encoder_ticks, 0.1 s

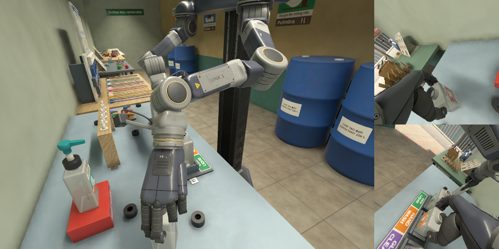R joints -6 60 -71 65 63 -56 -13, 465 191 912, 0 0 -100, 24 97 0, 52, tips 15 13 124, 24 81 125, 6 81 125, -10 43 56, -22 41 51. L joints 39 67 -70 43 30 -62 55, 673 447 903, 0 0 -100, -70 -72 0, 55, tips 15 -12 125, 24 -83 126, 6 -81 126, -10 -40 66, -21 -40 59. Torso joints 631. Base. Camera 759 663 1222, -53 -71 -46, -79 62 -5
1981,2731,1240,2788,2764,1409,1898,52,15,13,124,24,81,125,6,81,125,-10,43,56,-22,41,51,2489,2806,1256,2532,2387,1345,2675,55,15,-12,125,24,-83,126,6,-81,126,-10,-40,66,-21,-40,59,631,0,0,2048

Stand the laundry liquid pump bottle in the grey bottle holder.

1981,2733,1240,2791,2759,1407,1909,56,15,11,124,24,83,125,6,83,125,-10,41,56,-21,41,52,2489,2806,1256,2532,2387,1345,2675,49,15,-13,125,24,-78,126,6,-80,125,-10,-40,66,-21,-40,59,631,0,0,2048
